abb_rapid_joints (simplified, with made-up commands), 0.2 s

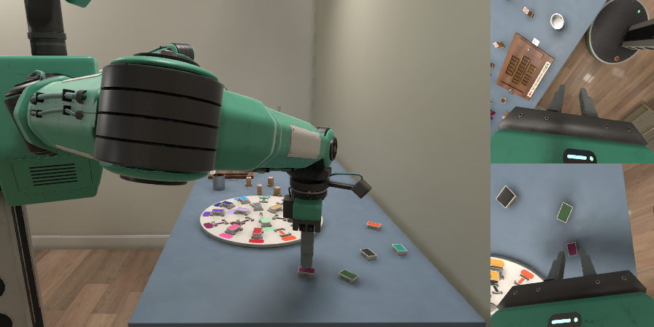R joints 106 72 -119 115 -91 76 -105, 490 -399 43, 0 0 -100, -54 -84 0, 30. L joints 108 70 -87 132 108 -100 -21, 395 297 221, -1 0 -100, -100 -8 1, 30. Torso joints 573. Base. Camera 172 -950 387, 33 91 -25, 94 -34 -1
T_ROB_R: MoveAbsJ [106.3,72.0,-118.7,115.2,-91.2,75.8,-105.0], v10, fine, tool0;
T_ROB_R: g_MoveTo 29.5;
T_ROB_L: MoveAbsJ [107.6,69.6,-87.4,132.4,108.1,-99.9,-20.6], v10, fine, tool0;
T_ROB_L: g_MoveTo 29.5;
Set_torso [572.8];
Set_base [0.0,0.0,0.0];

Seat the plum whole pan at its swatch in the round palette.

T_ROB_R: MoveAbsJ [104.5,71.2,-119.1,114.5,-92.2,74.3,-104.4], v80, fine, tool0;
